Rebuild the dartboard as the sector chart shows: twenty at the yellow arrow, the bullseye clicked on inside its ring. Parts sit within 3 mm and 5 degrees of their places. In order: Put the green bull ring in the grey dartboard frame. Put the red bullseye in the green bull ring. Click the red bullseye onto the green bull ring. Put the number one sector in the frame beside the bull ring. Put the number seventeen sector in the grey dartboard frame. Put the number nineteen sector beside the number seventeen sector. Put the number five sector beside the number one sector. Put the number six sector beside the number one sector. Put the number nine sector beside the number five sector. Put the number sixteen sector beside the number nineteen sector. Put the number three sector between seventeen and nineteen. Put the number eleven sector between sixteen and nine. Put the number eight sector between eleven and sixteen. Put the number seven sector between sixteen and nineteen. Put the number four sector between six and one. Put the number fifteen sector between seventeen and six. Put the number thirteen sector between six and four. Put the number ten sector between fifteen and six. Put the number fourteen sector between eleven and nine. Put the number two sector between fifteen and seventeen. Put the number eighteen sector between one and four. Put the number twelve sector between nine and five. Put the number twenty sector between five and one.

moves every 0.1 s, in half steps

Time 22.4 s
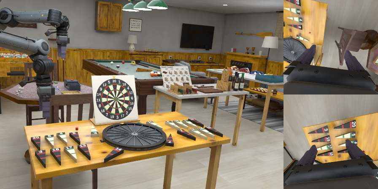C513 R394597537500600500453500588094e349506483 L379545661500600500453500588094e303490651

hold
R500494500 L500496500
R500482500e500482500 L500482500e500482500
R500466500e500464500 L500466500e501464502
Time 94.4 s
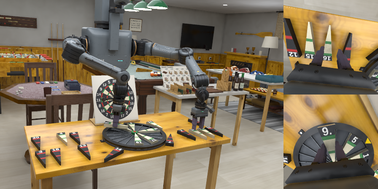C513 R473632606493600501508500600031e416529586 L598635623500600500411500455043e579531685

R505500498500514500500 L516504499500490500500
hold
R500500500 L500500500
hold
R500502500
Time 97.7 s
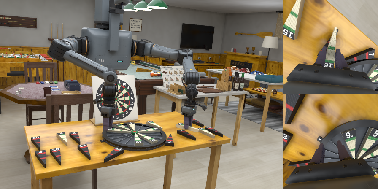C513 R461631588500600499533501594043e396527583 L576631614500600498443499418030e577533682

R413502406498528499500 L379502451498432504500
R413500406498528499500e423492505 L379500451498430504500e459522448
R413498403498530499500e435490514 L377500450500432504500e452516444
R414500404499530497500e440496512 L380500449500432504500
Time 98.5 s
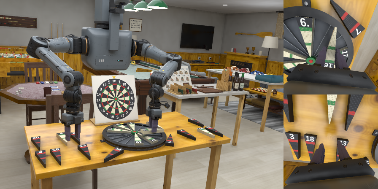C513 R423631545502600497570501571043e370526586 L522632592498600495543497410030e553541658

R413506406496530498500 L379502451500432504500e407522450
R416512410497528496500 L382502453500434504500e400516453
R427516420499524497500 L398502459500442504500
R442516434498520499500 L416500466498452504500
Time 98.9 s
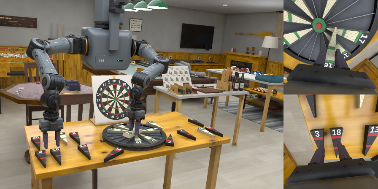C513 R404633525503600496584500554043e371529586 L497632581497600494580499441030e532545647

R462514456498514499500 L444500478499468502500
R475510474498508499500 L466500487499482502500
R491504486 L486500493499490502500
hold
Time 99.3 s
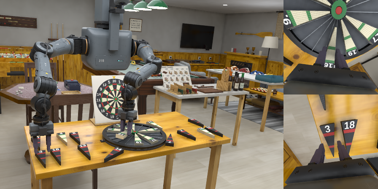C513 R398636518503600495588500548043e375533585 L488632578497600493590500456030e523545645

hold
R500500500 L500500500
L500502500
R500502500 L502512501
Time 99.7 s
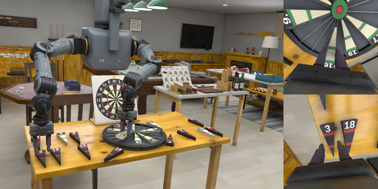C513 R398636518503600495588500548043e375533585 L488633578497600493590500456030e523545645

R500504500 L502524501501500498500
R500508500 L503528504
R500510500 L502524505
R502512501502502501500 L508516511
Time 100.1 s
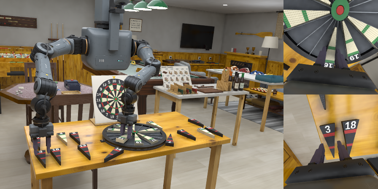C513 R398637518503600495588500548043e376534585 L489638579497600494590499456030e521548645

R502514501 L509506514
R500516500 L507502513
R497516501 L503502511
R500512500 L502502505502500501500
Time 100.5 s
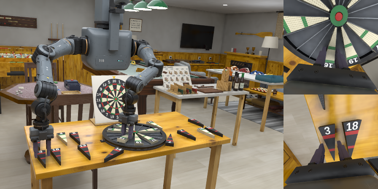C513 R398641518503600495588500547043e378536585 L490639581497600494590499456030e526549647

R500510500 L502502501504500500500
R500508500 L499508497509500496500
R500504500500500500485 L497512496511500492515
L499506497507500495500
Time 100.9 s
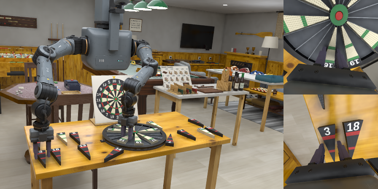C513 R398642518503600495588500547043e378537585 L490641581500600500590500456030e517549645

R500500500
hold
hold
hold
R500498500 L500498500
